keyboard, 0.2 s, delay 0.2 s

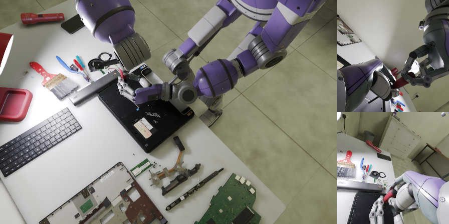R -91 633 469, -2 100 -3, -21 3 98, 1, tips 15 40 122, 30 65 126, 5 48 120, -10 41 58. L -101 681 470, -80 2 60, 60 5 80, 9, tips 16 -30 124, 21 -54 126, 4 -55 125, -10 -35 99. Base. Camera 788, 7 89 45, 100 -8 0

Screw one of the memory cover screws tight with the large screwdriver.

R> a1 r2 w1 x1 thumb -1 -5 2 index 1 5 2 middle 0 2 0 ring 0 1 -1 L> x1
